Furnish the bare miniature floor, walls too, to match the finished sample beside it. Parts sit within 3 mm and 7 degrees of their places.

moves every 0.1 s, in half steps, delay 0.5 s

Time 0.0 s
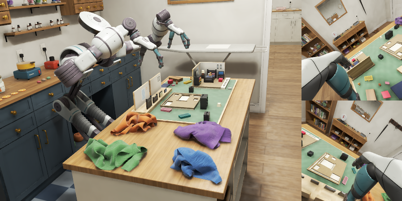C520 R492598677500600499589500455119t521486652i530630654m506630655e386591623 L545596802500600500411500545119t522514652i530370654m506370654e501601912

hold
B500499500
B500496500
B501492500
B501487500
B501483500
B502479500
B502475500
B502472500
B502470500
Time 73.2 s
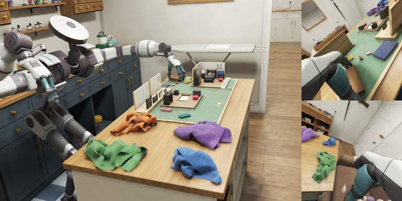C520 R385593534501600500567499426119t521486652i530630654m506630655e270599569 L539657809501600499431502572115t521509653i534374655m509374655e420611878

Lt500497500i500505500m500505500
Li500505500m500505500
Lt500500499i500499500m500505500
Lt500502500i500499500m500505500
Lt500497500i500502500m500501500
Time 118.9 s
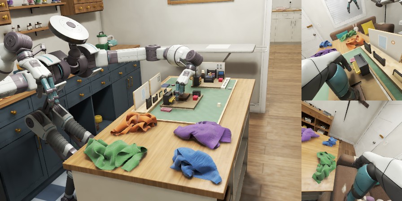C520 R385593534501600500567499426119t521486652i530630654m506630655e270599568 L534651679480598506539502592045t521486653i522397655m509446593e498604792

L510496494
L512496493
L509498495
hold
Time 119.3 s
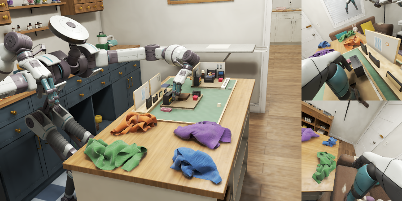C520 R385593534501600500567499426119t521486652i530630654m506630655e270599568 L528651682480598506539502592046t521488653i521397655m509446593e497603798

hold
L500498500
hold
hold
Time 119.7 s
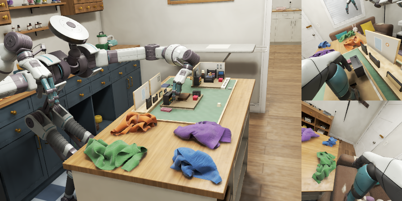C520 R385593534501600500567499426119t521486652i530630654m506630655e270599568 L529651681480598506539502592046t521488653i521397655m509446593e497603797

L505484497t500503500i500497500
L504464491500494500500
L492448477500472500500
L476444465500450500500e487462539
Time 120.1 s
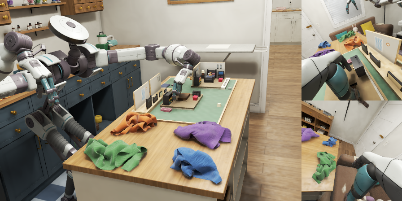C520 R385593534501600500567499426119t521486652i530630654m506630655e270599568 L530650681480598506539502592046t521488653i522397655m509446593e497603796

L466448459500436500500e483456548
L461456455500428500500e483454544
L464466456500428500500e481450540
L467472457497432499500e485448527
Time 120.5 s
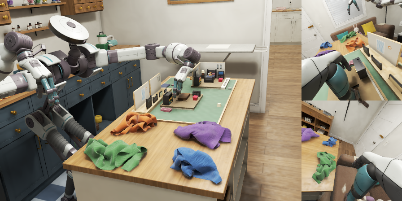C520 R385593534501600500567499426119t521486652i530630654m506630655e270599568 L530646680480598505535502594050t521490653i521394655m509446593e497602796

L466480459497436499500e488444511
L465500462500438500500
L469506460499440498500
L472536465499440498500e508492473
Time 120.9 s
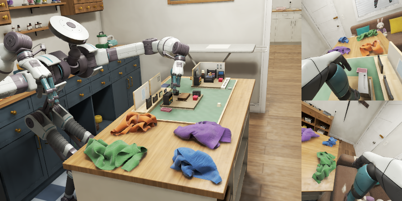C520 R384593534501600500567499426119t521486652i530630654m506630655e270600568 L523636671479598497489501599050t521491653i521394655m509446593e495593803

L478558473499440498500e517534470
L483576482499446498500e520562466
L491578489499466498500
L496568493499484498500
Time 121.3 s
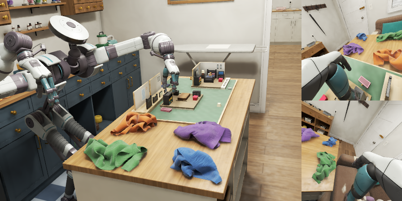C520 R384593534501600500567499426119t521486652i530630654m506630655e270599568 L516633661483598487441501581051t521491653i521394655m509446593e492580805

L496546497
L497522499
L500508500
hold
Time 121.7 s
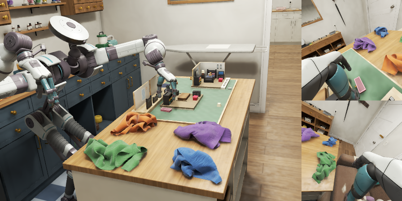C520 R385593534501600500567499426119t521486652i530630654m506630655e270600568 L513645657489597481417502556051t521491653i521394655m509446593e495586800

L500502500
hold
hold
L498520501
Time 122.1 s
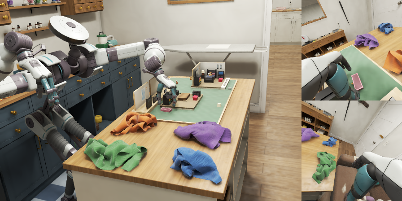C520 R385593534501600500567499426119t521486652i530630654m506630655e270599568 L512653656490597480415502553051t521491653i521394655m509446593e496592798

L498538501
L500536500e502510495
L500520500e501504497
L500508500
L498506501502500499500
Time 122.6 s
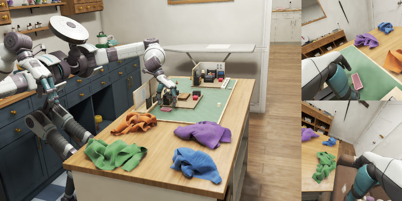C520 R385593534501600500567499426119t521486652i530630654m506630655e270599568 L512653656490598480415502553051t521491653i521394655m509446593e496593798

hold
hold
hold
Lt500496500i500502499
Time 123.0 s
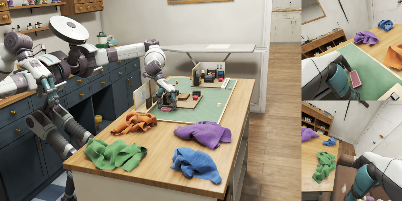C520 R385593534501600500567499426119t521486652i530630654m506630655e270599568 L512659656490598480415502553050t521491653i521394655m509446593e497595797

Lt500494500i500503500
Li500504500
Li500505500
Lt500495500
Lt500495500i500505500
Li500505500
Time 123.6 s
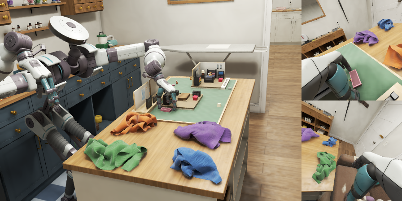C520 R384593534501600500567499426119t521486652i530630654m506630655e270600568 L512659656490598481416502553049t521490653i522394655m509446593e497595797

Lt500494500i500505500
Li500505500
Li500505500
Lt500499500i500505500
